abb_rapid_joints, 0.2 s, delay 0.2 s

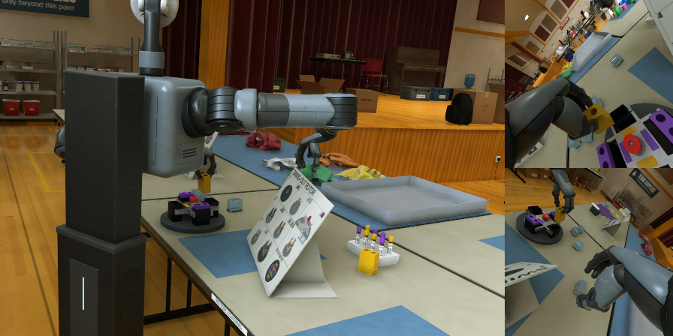R joints 69 74 -68 94 118 -57 -43, 610 -227 1061, 0 0 -100, 35 94 0, 45, tips 17 16 123, 26 78 124, 6 78 124, -13 40 66. L joints 9 52 -37 134 16 -64 34, 498 140 980, 19 4 -98, -88 45 -15, 22, tips 17 -29 123, 25 -67 125, 6 -67 124, -14 -43 56. Torso joints 731. Base. Camera -921 -908 1425, 84 50 -23, 52 -85 8
T_ROB_R: MoveAbsJ [69.5,74.0,-67.5,93.9,117.9,-57.1,-43.2], vmax, fine, tool0;
T_ROB_R: g_MoveTo 45.1;
T_ROB_R: Set_thumb [17.2,16.1,123.4];
T_ROB_R: Set_index [26.4,77.7,124.3];
T_ROB_R: Set_middle [5.6,77.5,124.4];
T_ROB_R: Set_ring [-13.1,40.5,66.5];
T_ROB_L: MoveAbsJ [9.3,51.8,-36.7,133.6,16.5,-64.5,33.8], vmax, fine, tool0;
T_ROB_L: g_MoveTo 21.9;
T_ROB_L: Set_thumb [17.4,-28.6,123.3];
T_ROB_L: Set_index [25.3,-67.0,124.7];
T_ROB_L: Set_middle [5.6,-67.0,124.0];
T_ROB_L: Set_ring [-13.6,-43.1,56.3];
Set_torso [731.2];
Set_base [0.0,0.0,0.0];

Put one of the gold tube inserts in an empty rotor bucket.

T_ROB_R: MoveAbsJ [69.5,74.0,-67.5,93.9,117.9,-57.1,-43.3], vmax, fine, tool0;
T_ROB_R: g_MoveTo 45.3;
T_ROB_R: Set_thumb [17.1,16.0,123.4];
T_ROB_R: Set_index [26.6,77.6,124.3];
T_ROB_R: Set_middle [5.6,77.9,125.1];
T_ROB_R: Set_ring [-13.2,40.5,66.5];
T_ROB_L: MoveAbsJ [12.0,47.3,-41.9,131.7,12.7,-65.1,34.1], vmax, fine, tool0;
T_ROB_L: g_MoveTo 7.3;
T_ROB_L: Set_thumb [21.4,-66.6,105.3];
T_ROB_L: Set_index [23.4,-44.1,116.5];
T_ROB_L: Set_middle [5.6,-48.0,116.0];
T_ROB_L: Set_ring [-13.4,-42.6,56.7];
